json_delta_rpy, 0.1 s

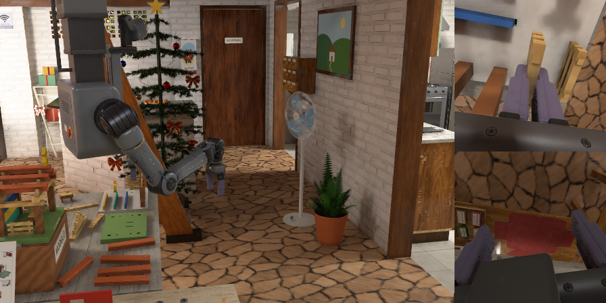R 535 -4 999, 0 0 -100, 0 -100 0, 94. L 353 649 908, 1 0 -100, 35 94 1, 11. Base. Camera -394 -1786 1692, 47 85 -25, 87 -49 -1

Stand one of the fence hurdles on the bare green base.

{"left": {"position": {"x": -20.3, "y": -9.2, "z": 1.3}, "grip": 0.00}}
